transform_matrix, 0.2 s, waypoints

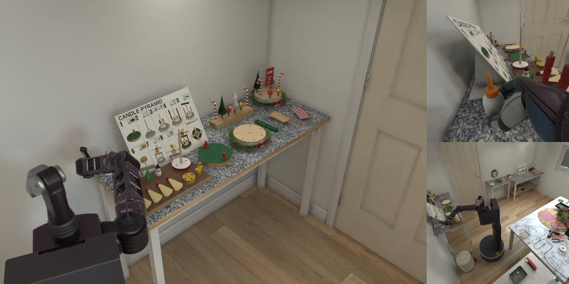R 713 -154 877, 73 3 -68, 0 -100 -4, 31, tips 13 16 104, 20 59 105, 6 60 105, -8 34 48, -18 35 43. Base. Camera -757 -119 1949, 78 -28 -57, -35 -94 -1
matrix: 0.683 -0.004 0.730 0.713 -0.033 -0.999 0.025 -0.154 0.730 -0.041 -0.683 0.877; gripper: 0.031; thumb: 0.013 0.016 0.104; index: 0.020 0.059 0.105; middle: 0.006 0.060 0.105; ring: -0.008 0.034 0.048; little: -0.018 0.035 0.043
base: 0.000 0.000 0.000

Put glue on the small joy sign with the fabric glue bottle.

matrix: 0.764 0.155 0.627 0.673 -0.035 -0.959 0.281 -0.118 0.645 -0.236 -0.727 0.887; gripper: 0.017; thumb: 0.015 0.036 0.099; index: 0.019 0.050 0.103; middle: 0.005 0.050 0.102; ring: -0.009 0.035 0.047; little: -0.018 0.035 0.042
